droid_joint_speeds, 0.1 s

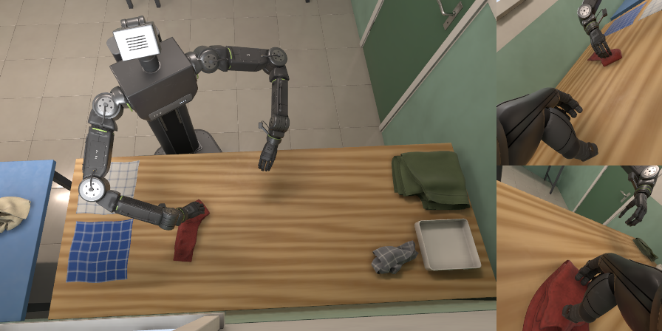R joints 63 44 -88 85 108 -55 -71, 480 -138 817, 0 0 -100, -13 99 0, 42, tips 13 12 105, 18 67 105, 3 67 105, -11 68 102, -23 69 92. L joints 35 69 -49 109 91 -43 -30, 475 240 902, 8 -12 -99, -57 81 -14, 52, tips 12 -7 105, 18 -71 105, 3 -72 105, -11 -72 102, -23 -72 92. Torso joints 739. Base. Camera 909 -119 2217, -32 20 -92, 54 84 0

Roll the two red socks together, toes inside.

[-0.05, -0.03, 0.00, -0.05, -0.01, 0.03, -0.04, 0.47, 0.000, 0.000, 0.000, 0.000, 0.000, 0.000, 0.000, 0.000, 0.000, 0.000, 0.000, 0.000, 0.000, 0.000, 0.000, 0.00, 0.00, 0.00, 0.00, 0.00, 0.00, 0.00, 0.35, 0.000, 0.000, 0.000, 0.000, 0.000, 0.000, 0.000, 0.000, 0.000, 0.000, 0.000, 0.000, 0.000, 0.000, 0.000, 0.000, 0.000, 0.000, 0.00]
